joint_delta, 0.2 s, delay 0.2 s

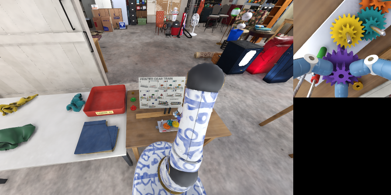R joints 12 25 -18 124 15 33 -56, 395 -171 103, 1 0 -100, 96 27 1, 24, tips 0 -22 132, 17 10 132, -17 8 132. Torso joints 595. Base. Camera 19 142 779, 68 -8 -73, -11 -99 0

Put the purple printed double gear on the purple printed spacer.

R503506503501504493497485t500507497i491494494m509494493 B500500500
